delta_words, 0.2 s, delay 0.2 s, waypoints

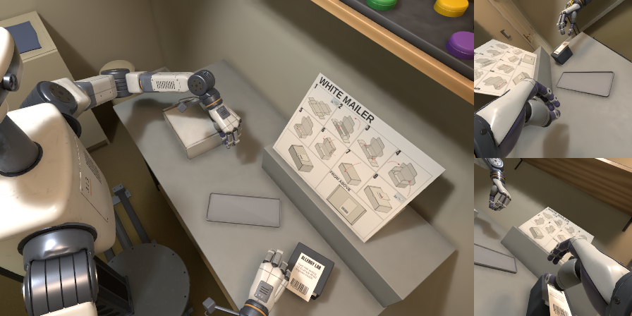R 99 839 235, 35 69 63, 34 -72 61, 26, tips 15 26 124, 24 67 126, 7 67 125, -10 40 66, -21 39 59. L -29 837 639, 11 99 -12, -68 17 71, 3, tips 15 -38 124, 23 -56 125, 6 -56 125, -10 -40 66, -22 -39 59. Base. Camera 997, 0 82 57, 100 0 0

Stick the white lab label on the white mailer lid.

R left 2 up 1 away 2 tipaway 0 close 1t500500500i500499499m500500500r500500499l500499500 L left 2 away 1 tipaway 0 open 1t500500499i500500500m500500500r500500501l500500501 B519416460
